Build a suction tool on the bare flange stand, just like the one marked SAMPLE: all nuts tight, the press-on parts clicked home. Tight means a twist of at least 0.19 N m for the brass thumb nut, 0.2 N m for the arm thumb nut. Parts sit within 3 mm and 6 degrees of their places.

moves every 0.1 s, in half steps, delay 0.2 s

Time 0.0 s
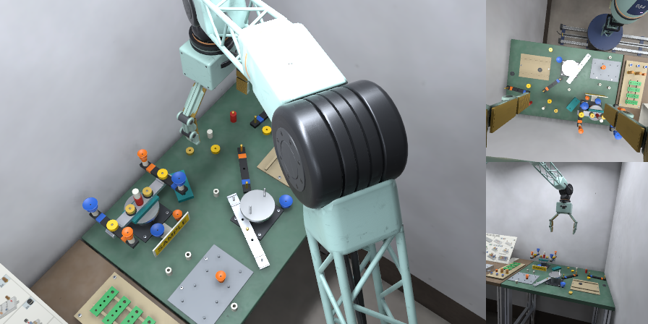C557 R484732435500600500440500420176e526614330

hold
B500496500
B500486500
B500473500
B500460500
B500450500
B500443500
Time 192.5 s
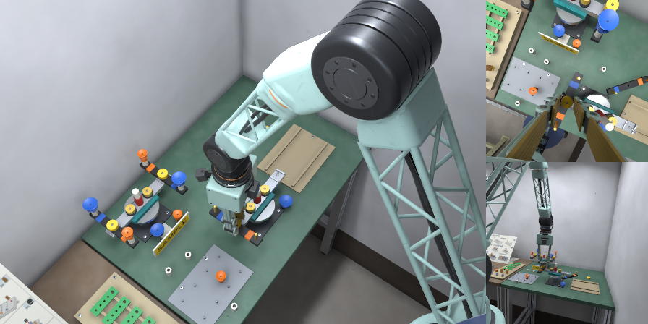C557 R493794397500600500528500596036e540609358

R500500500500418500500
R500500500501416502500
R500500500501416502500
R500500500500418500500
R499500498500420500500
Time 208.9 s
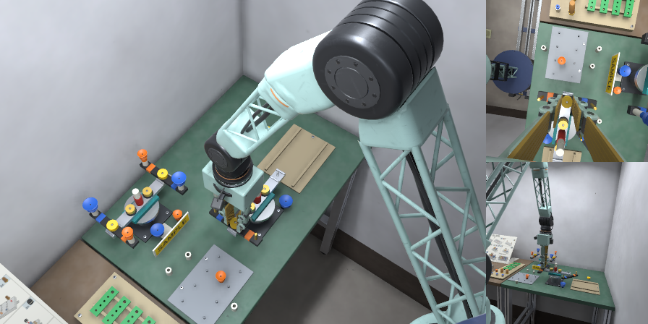C557 R493794397500600499424500565027e541609358

R500498500500584500500
R500498500500582500500
R500498500499582498500
R500498500499582498500
R500498500500564500500
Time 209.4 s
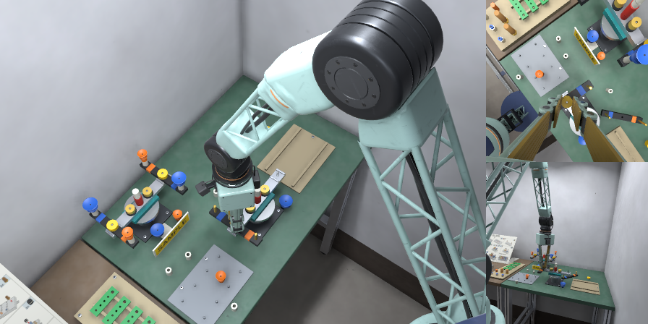C557 R493794397500600500490500599027e541609358

R500498500500538500510
R500498500500518500509
hold
hold
R500502500500498500500
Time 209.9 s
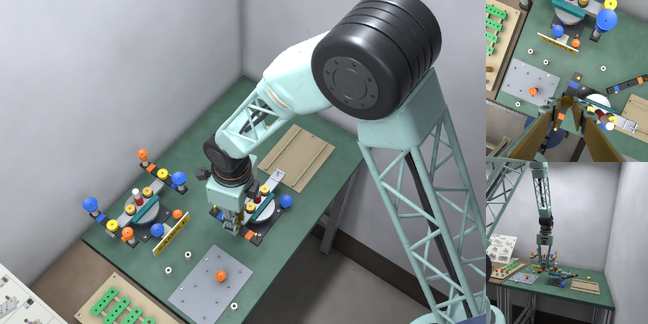C557 R492794397500600499538500593036e541609358

R500502500500472500500
R500500500500440500500
R500500500500420500500
R500500500500416500500
R500500500498418501500
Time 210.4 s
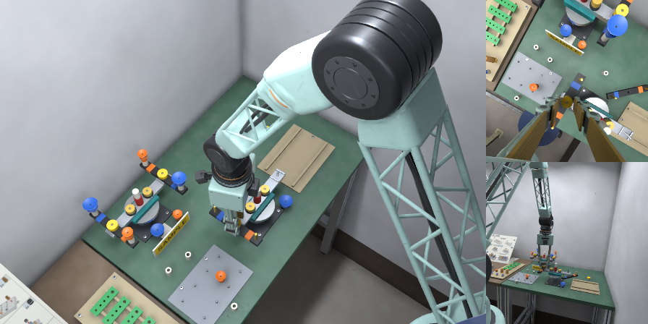C557 R493794397500600500518500598036e540609358

R500500500498418501500
R500500500500418500500
R499500498501416502500
R500500500501416502500
R501500502500418500500
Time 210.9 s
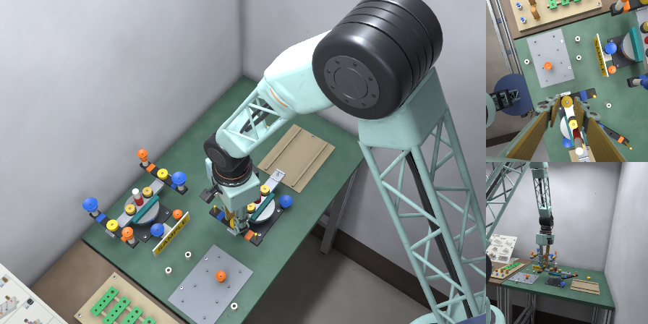C557 R492794397500600499438501578036e541609358

R500500500500418500500
R500500500500418500500
R500498500500418500500
R498500501500418500500
R500500500500418500500
